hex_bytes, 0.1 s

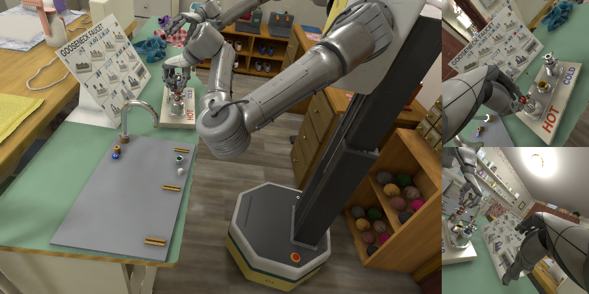R -132 448 1217, -40 79 -47, -52 -62 -59, 104, tips 9 -10 133, 25 112 135, 6 113 135, -11 113 131. L -97 492 865, 0 100 0, 90 0 -44, 10, tips 16 -37 135, 26 -63 136, 6 -65 136, -11 -43 71. Base. Camera 1479, 8 66 75, 99 -12 0

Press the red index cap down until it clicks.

7FC7FC800800800800000800800800800800800800800800800800800800800800800800800FEB8037EE80080181B801800822801800800800800800800
